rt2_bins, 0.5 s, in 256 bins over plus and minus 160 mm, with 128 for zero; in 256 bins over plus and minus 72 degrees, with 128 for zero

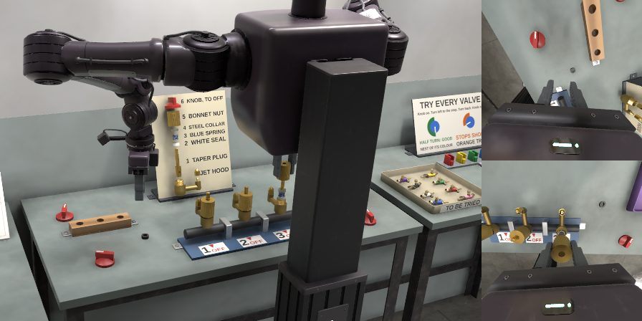R 265 -106 176, 0 0 -100, 11 -99 0, 35. L 301 284 156, 0 0 -100, 93 -38 0, 32. Base. Camera -1121 741 896, 82 -42 -40, -43 -90 6

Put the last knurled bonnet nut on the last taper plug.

0 127 128 109 128 127 128 183 128 128 128 128 128 128 181 128 128 128
